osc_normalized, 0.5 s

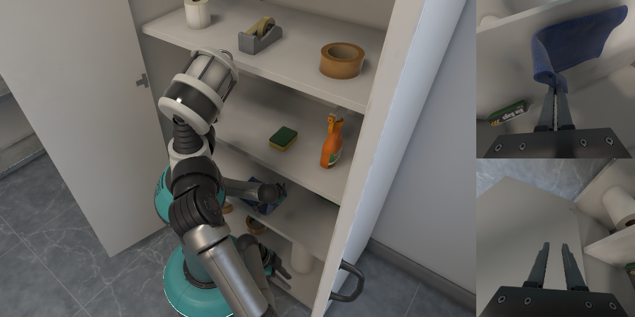R 264 -151 88, 55 -16 -82, 26 96 -2, 25. L 305 222 94, 30 60 -74, -62 71 33, 4. Camera 94 -660 1170, 4 72 -70, 99 -10 -4

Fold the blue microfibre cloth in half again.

[0.000, 0.000, 0.000, 0.000, 0.000, 0.000, 0.37, 0.151, -0.187, -0.231, 0.331, 0.193, -0.056, 1.00]
